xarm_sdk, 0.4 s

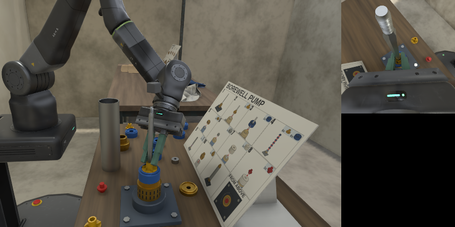R 451 -393 855, -31 -56 -77, -87 49 0, 14. Base. Camera 406 -839 1129, 18 92 -33, 98 -17 6
arm.set_servo_cartesian([451.3, -393.3, 855.3, -179.9, -40.0, -119.4])
arm.set_gripper_position(110)
base.move(0.0, 0.0, 0.0)

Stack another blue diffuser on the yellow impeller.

arm.set_servo_cartesian([452.5, -389.3, 858.0, -180.1, -40.0, -119.3])
arm.set_gripper_position(273)
